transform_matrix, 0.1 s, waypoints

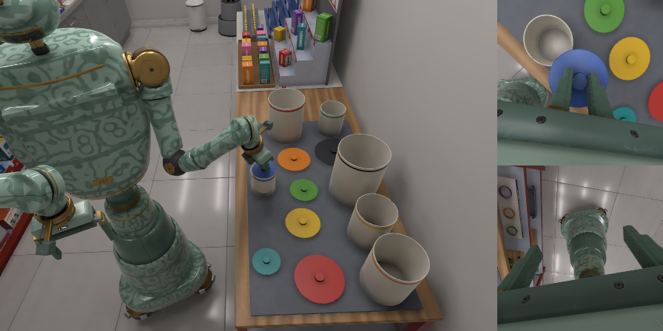R 409 -40 348, 0 0 -100, 0 -100 0, 110. L 255 504 222, -7 33 -94, 98 22 0, 20. Base. Camera 904 196 982, -64 25 -72, 40 92 -4
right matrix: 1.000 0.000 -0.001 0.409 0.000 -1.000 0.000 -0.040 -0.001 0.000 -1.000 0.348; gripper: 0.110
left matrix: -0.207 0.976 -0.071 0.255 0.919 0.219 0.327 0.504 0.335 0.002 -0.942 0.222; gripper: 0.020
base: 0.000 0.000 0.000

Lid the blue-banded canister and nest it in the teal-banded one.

right matrix: 1.000 -0.001 -0.001 0.409 -0.001 -1.000 0.000 -0.040 -0.001 0.000 -1.000 0.347
left matrix: -0.429 0.888 -0.162 0.181 0.837 0.459 0.297 0.533 0.339 -0.008 -0.941 0.224; gripper: 0.000
